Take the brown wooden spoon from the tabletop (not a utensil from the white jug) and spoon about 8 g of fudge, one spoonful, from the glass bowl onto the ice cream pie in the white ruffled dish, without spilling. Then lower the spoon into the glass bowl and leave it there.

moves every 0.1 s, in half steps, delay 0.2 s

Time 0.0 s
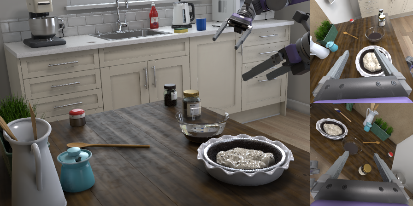C516 R561554618442552438419468549080e682499600 L558557492445553565581516556080e656500531

hold
L494502504497502501500
L487504514495504502500
L473508529490510505500
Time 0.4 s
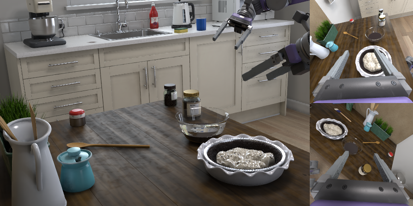C516 R561554618442552438419468549080e682499600 L557557493445553565582517555080e656500530

L457514546484516509500
L441520560476522513500
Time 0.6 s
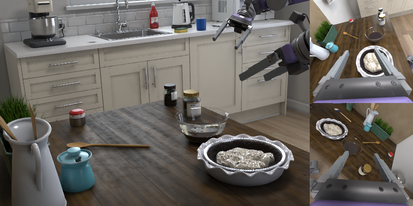C516 R561554618442552438419468549080e682499600 L555558496446554565583520552080e657500530

L431524571471526516500
L425528576469528517500
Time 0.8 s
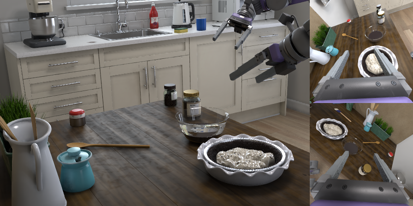C516 R561554618442552438419468549080e682499600 L549560502449557564586528543080e657500528

L423530575467530516500
L422532575466532518500
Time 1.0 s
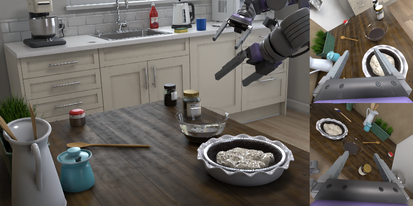C516 R561554618442552438419468549080e682499600 L541563511452562563588538530080e655499526

L420534572466532518494
L421536570464532519500
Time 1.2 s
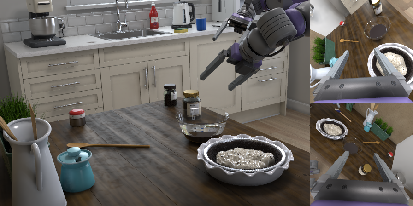C516 R561554618442552438419468549080e682499600 L532567519456567560588546513080e651500523

L419538569463534521489
L420540568461536521500
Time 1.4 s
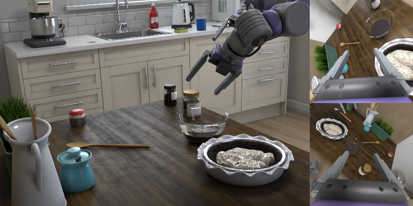C516 R561554618442552438419468549080e682499600 L521572528459573555584554491069e646500521

L418544565459538520495
L417546562459540522500
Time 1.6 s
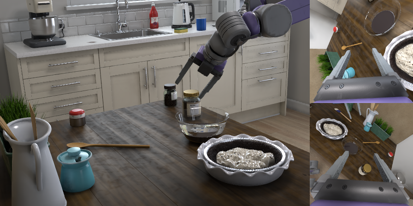C516 R561554618442552438419468549080e682499600 L512576536461578549577557471064e639502520

L419548559458540524495
L420552555456542525500
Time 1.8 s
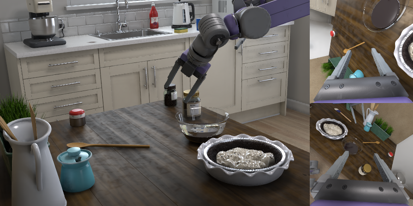C516 R561554618442552438419468549080e682499600 L505580541461581544569557456064e630505520

L419554551453544526495
L421556545453544526500
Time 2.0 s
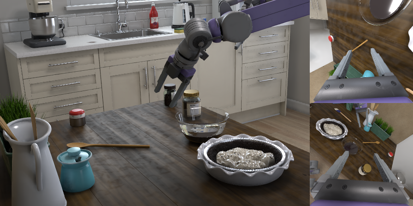C516 R561554618442552438419468549080e682499600 L496586547460584536555554436059e622509522

L425556540453544526495
L430558531453544526500
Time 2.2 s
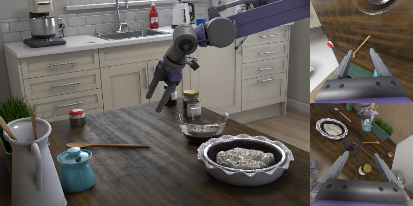C516 R561554618442552438419468549080e682499600 L487592552458586528538545419054e614514524

L435560524454544524495
L441556518456540523500
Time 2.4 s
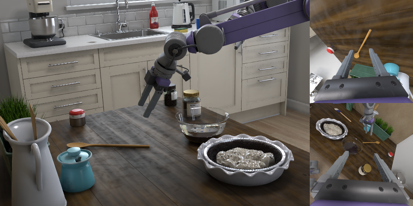C516 R561554618442552438419468549080e682499600 L477600556452586518514528405044e608519527

L451548513461534521500
L466536507471526516500
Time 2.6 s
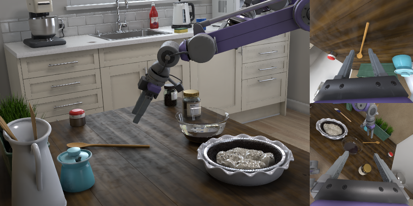C516 R561554618442552438419468549080e682499600 L472605558449585513501516401044e603524530

L480522502484516509500
L492510499492508504500
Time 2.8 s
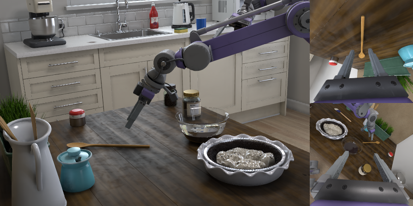C516 R560554618442552438419468549080e682499600 L468609559445583509490504401044e600527532

L496504499497502503500
L498502499499500502500
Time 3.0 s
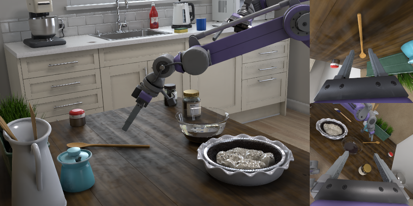C516 R561554618442552438419468549080e682499600 L467610559444582508486500401044e599528532

hold
L500500500
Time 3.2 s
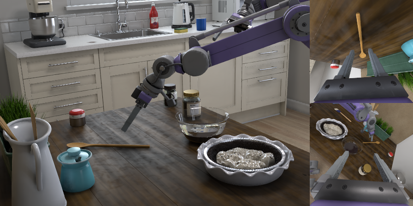C516 R561554618442552438419468549080e682499600 L467611559443582508486500401044e599528532

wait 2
L491506501
L478512503
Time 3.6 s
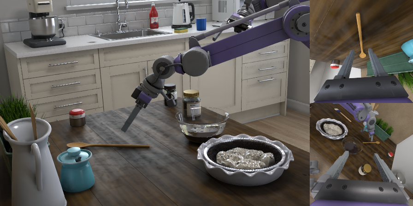C516 R561554618442552438419468549080e682499600 L467611559443582508487500401044e599528532

L458522507
L442532508
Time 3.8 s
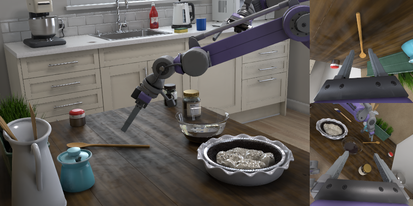C516 R561554618442552438419468549080e682499600 L465612559443582508487500401044e597530532

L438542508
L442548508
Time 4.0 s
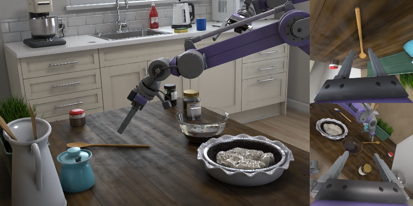C516 R561554618442552438419468549080e682499600 L459615560443582508487500401044e592538533

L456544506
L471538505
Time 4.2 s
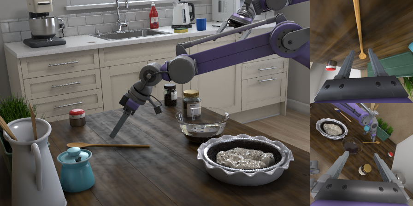C516 R561554618442552438419468549080e682499600 L452621561443582508487500401044e587547534

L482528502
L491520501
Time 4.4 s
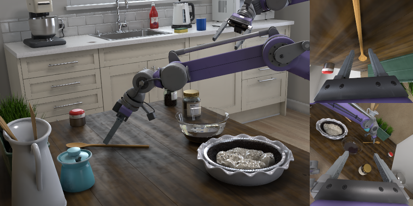C516 R560554618442552438419468549080e682499600 L449625561443582508487500401044e584554535

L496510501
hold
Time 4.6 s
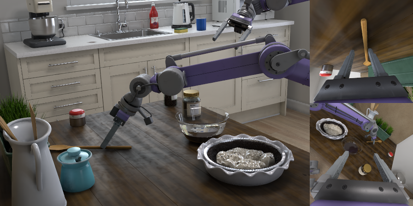C516 R561554618442552438419468549080e682499600 L448627561443582508487500401044e583556535

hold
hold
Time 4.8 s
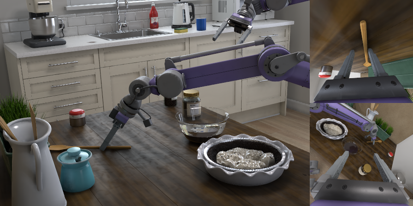C516 R561554618442552438419468549080e682499600 L447628561443582508487500401044e583557535

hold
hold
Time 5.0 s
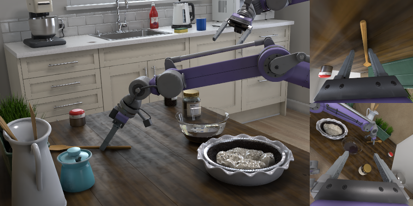C516 R561554618442552438419468549080e682499600 L447628561443582508487500401044e583557535

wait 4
L496496492498498499500
L494492485498494499500
L493498483500492500500
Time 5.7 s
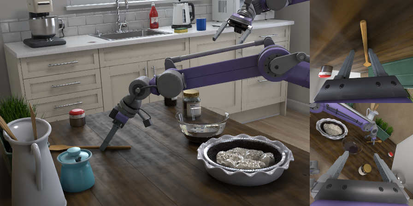C516 R561554618442552438419468549080e682499600 L447627561443582508487500401044e583557535

L493504485500494500500
L494504492500496500500
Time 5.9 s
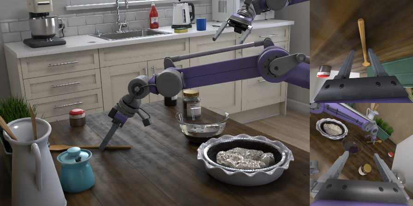C516 R561554618442552438419468549080e682499600 L446627559443582505490500400044e582558534

hold
L500500500
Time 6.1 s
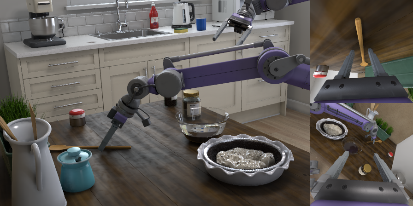C516 R561554618442552438419468549080e682499600 L446627558443582505492500400044e582559534

L500500500
hold
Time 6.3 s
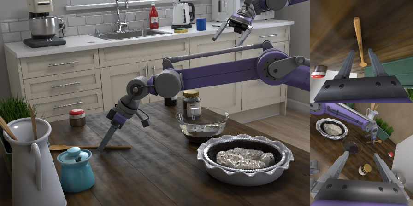C516 R561554618442552438419468549080e682499600 L446627558443582504492500400044e582559534

hold
L500500500500500500460
L500500500500500500460
L500500500500500500460
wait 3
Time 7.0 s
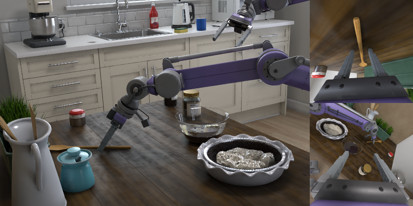C516 R561554618442552438419468549080e682499600 L446627558443582504492500400044e582559534

L500500500500500500470
hold
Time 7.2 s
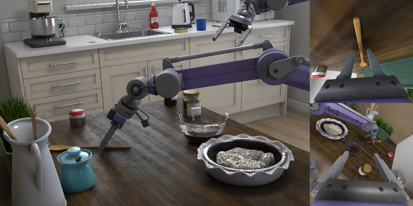C516 R561554618442552438419468549080e682499600 L446627558443582504492500400016e582559534

hold
hold
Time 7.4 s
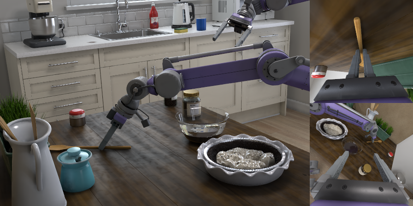C516 R561554618442552438419468549080e682499600 L446627558443582504492500400009e582559534

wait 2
L502486501
L506468500500502500500
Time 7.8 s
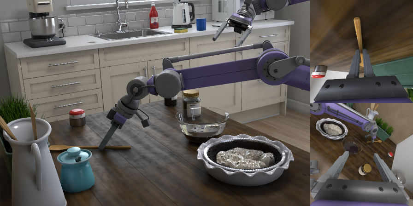C516 R561554618442552438419468549080e682499600 L446627558443582504492500400009e582559534

L520444496500510500500
L537426491500518500500
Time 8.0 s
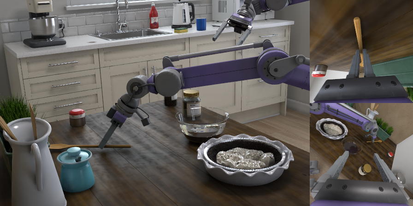C516 R560554618442552438419468549080e682499600 L446624558443582505491500400009e583557534

L561420487500528500500
L582424484500534500500
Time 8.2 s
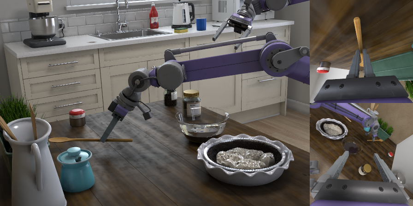C516 R560554618442552438419468549080e682499601 L450616557444582508485500401009e586548532

L598436481501536498500
L605448479501534498500
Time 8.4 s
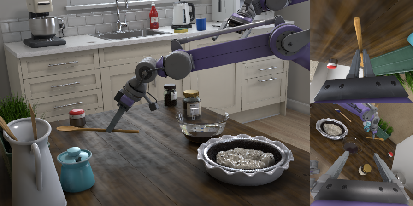C516 R561554618442552438419468549080e682499601 L459608555445582515472499404009e594534529

L608458476501532498500
L612464475499530497500
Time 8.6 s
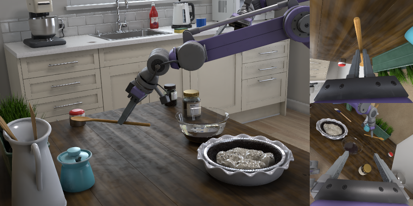C516 R561554618442552438419468549080e682499601 L470602553447582523460500408009e603523527

L615470474499530497500
L615474474498530495500
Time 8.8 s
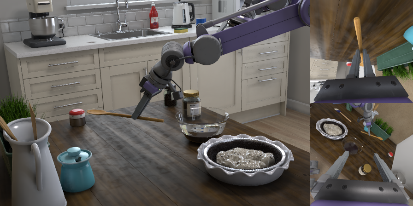C516 R561554618442552438419468549080e682499601 L483598550451582528450499414009e612515524

L615478474494528492500
L617482473489528488500
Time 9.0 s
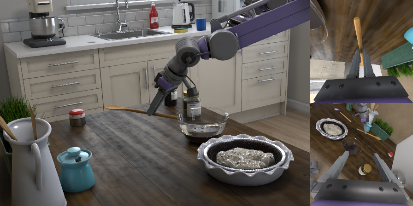C516 R561554618442552438419468549080e682499601 L499594547457584534438499421009e621509522

L620486471488528485500
L619488469486530485500
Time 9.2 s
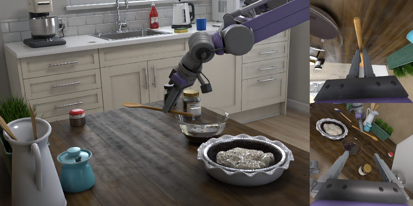C516 R561554618442552438419468549080e682499601 L508593545462586534432499427009e630505522

L619488467484530486500
L619490467482532485500
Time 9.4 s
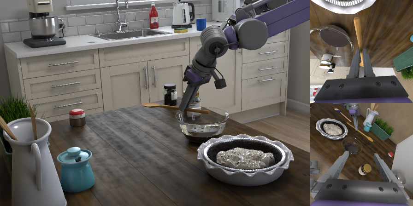C516 R561554618442552438419468549080e682499601 L525591541472590533422499437009e638502521

L608492469483532488500
L591494474486528491500
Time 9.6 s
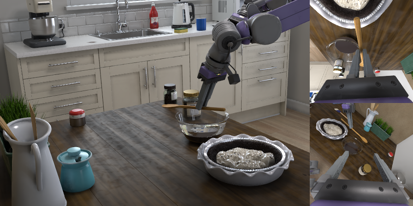C516 R561554618442552438419468549080e682499601 L535590538478593531417499444009e647500521

L565496482491518495500
L540498488497508497500
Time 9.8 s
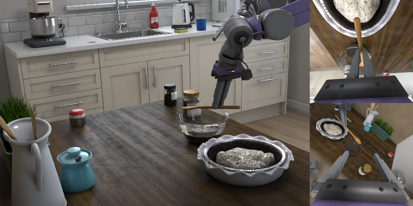C516 R561554618442552438419468549080e682499601 L547589535485595528410499455009e654499521

L518500496
L505500498
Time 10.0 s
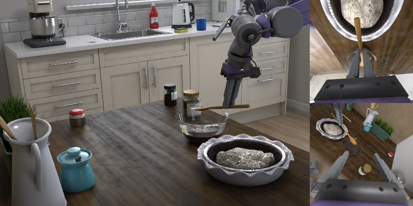C516 R561554618442552438419468549080e682499601 L550589534486595527410499457009e658499521

hold
hold
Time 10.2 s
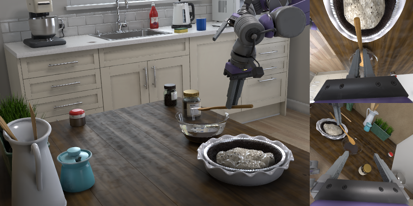C516 R561554618442552438419468549080e682499601 L551589534487595527410500457009e658499521

hold
L493506508486502493500
L488512517469502485500
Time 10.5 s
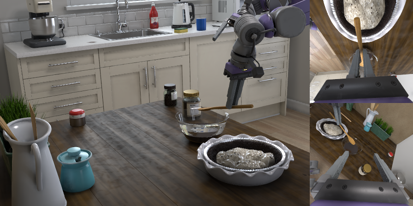C516 R561554618442552438419468549080e682499600 L551589534487595527410500457009e658499521

L485516525465500484500
L486516527467500485500
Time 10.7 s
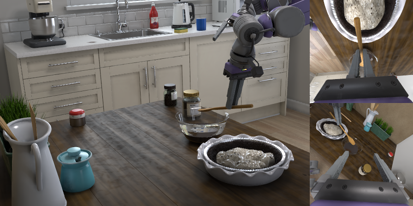C516 R561554617442552438419468549080e682499600 L550590535491598520409500458009e654499521

L486514529468500487500
L485512533470500488500
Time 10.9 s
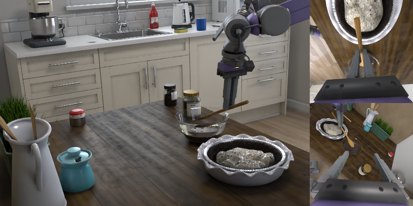C516 R560554618442552438419468549080e682499600 L548592539498600504409500458009e648500521

L488516528
L492522516498500499500
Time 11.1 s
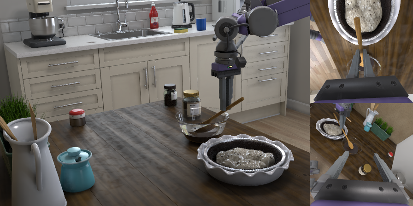C516 R561554618442552438419468549080e682499600 L547593541502600495409499458009e641502523

L496526511511500504500
L496524511518500508500
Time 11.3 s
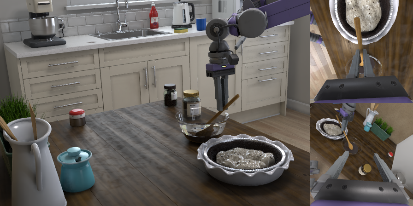C516 R560554618442552438419468549080e682499600 L545596544504600491409499458009e639502524

L498506506525500513500
L501488498533500515500
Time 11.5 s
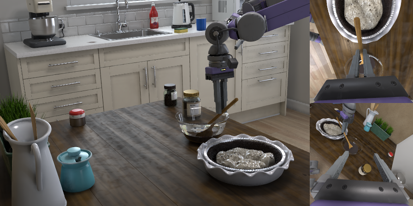C516 R561554618442552438419468549080e682499600 L545599545501600497409500458009e639502523

L505484491537500517500
L507488486537500517500
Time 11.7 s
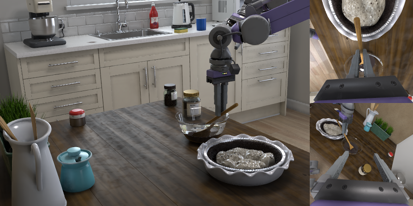C516 R560554618442552438419468549080e682499601 L545598546497600506409499458009e644501522

L506496483535500516500
L506500481535500516500
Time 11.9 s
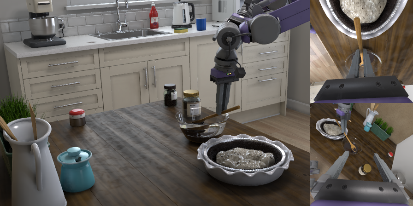C516 R561554618442552438419468549080e682499601 L546597544489597523409500458009e649500521

L510506476535500516500
L513510475533500515500
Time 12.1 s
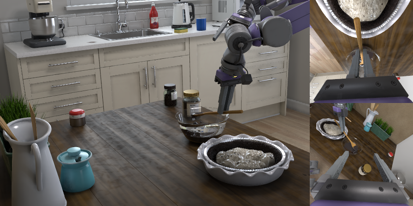C516 R561554618442552438419468549080e682499601 L546597542483592536409499458009e653499521

L508508484520500509500
hold
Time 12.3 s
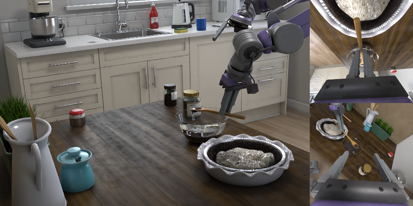C516 R561554618442552438419468549080e682499601 L547597540478587544410499457009e654499522

hold
hold
